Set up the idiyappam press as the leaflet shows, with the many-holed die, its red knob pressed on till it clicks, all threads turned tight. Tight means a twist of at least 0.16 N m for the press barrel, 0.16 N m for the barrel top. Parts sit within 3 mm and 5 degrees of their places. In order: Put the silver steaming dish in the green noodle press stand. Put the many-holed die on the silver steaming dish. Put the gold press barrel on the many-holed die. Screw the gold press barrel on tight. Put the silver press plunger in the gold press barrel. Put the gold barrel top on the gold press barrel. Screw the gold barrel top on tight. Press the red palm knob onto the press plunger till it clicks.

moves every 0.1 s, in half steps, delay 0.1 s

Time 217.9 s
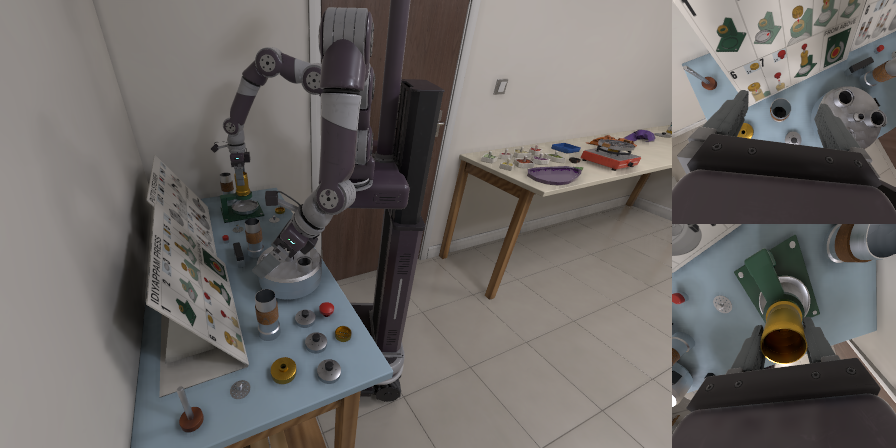C531 R406635555500600500485500599052e447522553 L466611391436576512521503598094e508501407

R501498502500500500500
hold
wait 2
R503502503500498500511
R503504503500490500500
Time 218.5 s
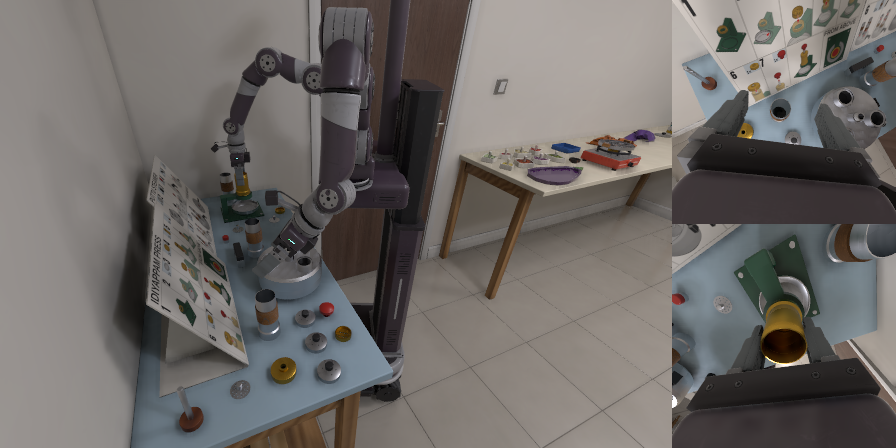C531 R406635555500600500485500599052e447522553 L465611391436576512521503598094e508501407

R503502503500452500500
R501498502500412500500
R501498502500392500500
R503498501500390500500
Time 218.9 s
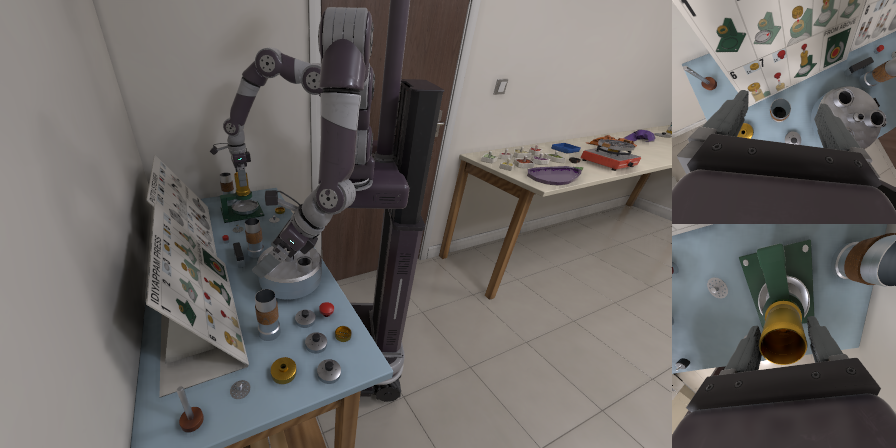C531 R406636555500600500452500588063e447522553 L465611391436576512521503598094e508501407

R503498501500390500500
R503498501497390499500
R503498501497388499500
R501500502500390500500
